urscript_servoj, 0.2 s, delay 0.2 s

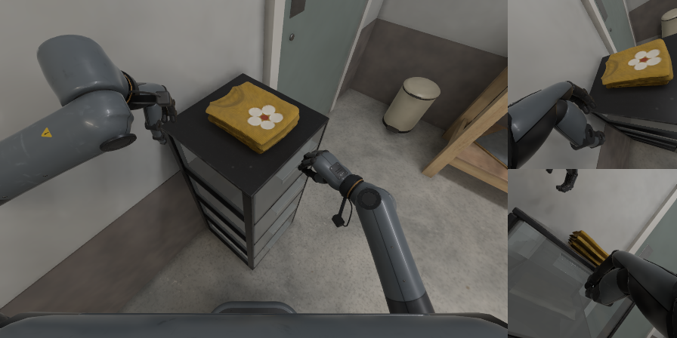R joints -17 15 -7 120 65 -36 -52, 517 -149 846, 54 39 -74, 59 45 67, 0, tips 16 40 123, 24 51 124, 6 49 123, -13 52 121. L joints 25 69 -23 142 47 -89 63, 488 195 1042, 0 -1 -100, -100 0 0, 47, tips 17 -15 124, 26 -78 124, 6 -79 125, -15 -78 121. Torso joints 660. Base. Head 0 55. Camera 122 -1 1404, 57 0 -82, 0 -100 0
servoj([-0.2923, 0.2539, -0.1136, 2.0980, 1.1297, -0.6348, -0.9125]) # right
rq_move(255) # right
set_thumb([0.016, 0.040, 0.123]) # right
set_index([0.024, 0.051, 0.124]) # right
set_middle([0.006, 0.049, 0.123]) # right
set_ring([-0.013, 0.052, 0.121]) # right
servoj([0.4433, 1.1966, -0.4060, 2.4836, 0.8261, -1.5506, 1.1032]) # left
rq_move(131) # left
set_thumb([0.017, -0.015, 0.124]) # left
set_index([0.026, -0.078, 0.124]) # left
set_middle([0.006, -0.079, 0.125]) # left
set_ring([-0.015, -0.078, 0.121]) # left
set_torso([0.660])
set_base([0.000, 0.000, 0.0000])
set_head([0.0014, 0.9588])

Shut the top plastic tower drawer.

servoj([-0.3321, 0.2864, -0.0824, 2.1377, 1.1838, -0.6460, -0.9273]) # right
rq_move(170) # right
set_thumb([0.016, 0.015, 0.124]) # right
set_index([0.026, 0.076, 0.126]) # right
set_middle([0.006, 0.078, 0.126]) # right
set_ring([-0.014, 0.073, 0.122]) # right
servoj([0.4443, 1.1965, -0.4068, 2.4857, 0.8254, -1.5525, 1.1049]) # left
rq_move(130) # left
set_middle([0.006, -0.079, 0.124]) # left
set_base([0.000, 0.000, 0.0004])
set_head([0.0034, 0.9595])
